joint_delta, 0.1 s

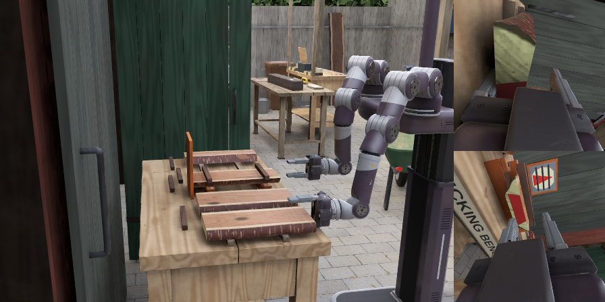R joints -42 79 46 62 42 -95 -85, 482 -5 78, 100 1 0, 0 0 100, 46. L joints 32 89 44 30 -32 -75 99, 591 382 55, 100 1 -1, 1 1 100, 80. Torso joints 896. Base. Camera 1005 1684 630, -15 -95 -26, -99 15 0

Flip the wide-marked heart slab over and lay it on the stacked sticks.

L498505494497501505502460
